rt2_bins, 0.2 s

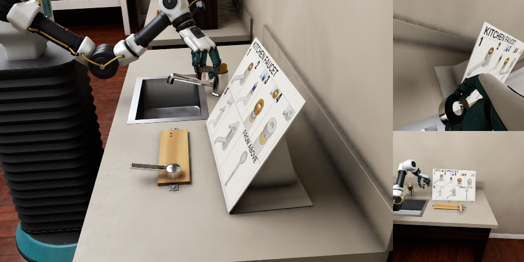R 607 -310 150, 0 0 -100, 69 -72 0, 49, tips 15 14 124, 24 78 125, 6 78 125, -10 42 56, -22 42 51. Base. Camera 525 -1461 608, 3 86 -50, 100 -7 -4

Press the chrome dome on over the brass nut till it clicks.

0 142 163 133 128 128 128 165 128 128 128 128 128 128 128 128 128 128 128 128 128 128 128 128 128 128
